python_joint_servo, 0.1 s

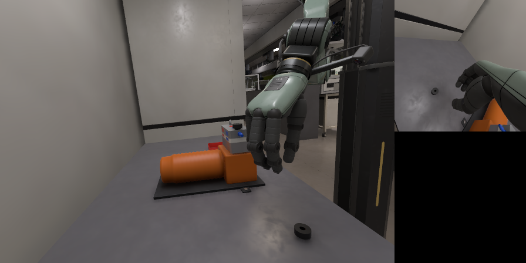R joints -71 24 80 -16 -72 25, 332 608 128, 0 -2 -100, 70 72 -1, 32, tips 19 30 149, 31 82 150, 8 82 150, -13 49 80. Torso joints 771. Camera 391 964 260, 27 -94 -19, -96 -26 -10
arm.servo_j([-1.232, 0.422, 1.401, -0.274, -1.248, 0.438])
arm.gripper.move(0.032)
arm.move_thumb(0.019, 0.030, 0.149)
arm.move_index(0.031, 0.082, 0.150)
arm.move_middle(0.008, 0.082, 0.150)
arm.move_ring(-0.013, 0.049, 0.080)
torso.move(0.771)

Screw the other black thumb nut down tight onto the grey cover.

arm.servo_j([-1.239, 0.458, 1.232, -0.173, -1.068, 0.290])
arm.move_index(0.031, 0.081, 0.150)
